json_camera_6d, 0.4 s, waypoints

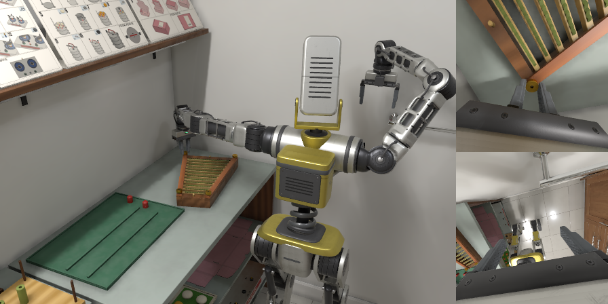R 583 -192 1647, 1 91 42, 90 18 -40, 110. L -214 -5 2106, 1 90 43, -79 27 -55, 25. Base. Camera 960, -1 -91 -42
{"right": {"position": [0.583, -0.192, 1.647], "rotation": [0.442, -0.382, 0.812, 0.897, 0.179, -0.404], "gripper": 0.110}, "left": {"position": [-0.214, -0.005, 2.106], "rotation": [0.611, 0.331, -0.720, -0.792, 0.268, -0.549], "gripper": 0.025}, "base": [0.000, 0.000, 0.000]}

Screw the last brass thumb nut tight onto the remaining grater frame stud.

{"right": {"position": [0.583, -0.192, 1.647], "rotation": [0.442, -0.382, 0.812, 0.897, 0.179, -0.404], "gripper": 0.110}, "left": {"position": [-0.215, -0.006, 2.107], "rotation": [-0.193, 0.416, -0.888, -0.981, -0.070, 0.180], "gripper": 0.000}, "base": [0.000, 0.000, 0.000]}
